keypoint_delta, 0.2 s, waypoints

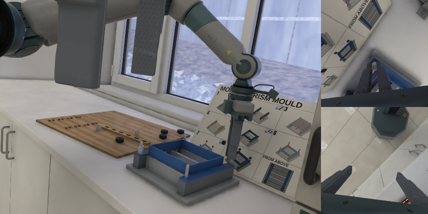R -30 14 232, 0 100 0, 21 0 98, 128. L 246 269 807, 0 100 0, -4 0 -100, 14. Base. Camera 361, 2 19 98, 99 -13 0

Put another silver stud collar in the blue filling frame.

R500500500500501500500500500 L500507501501501513499501486 B500500500
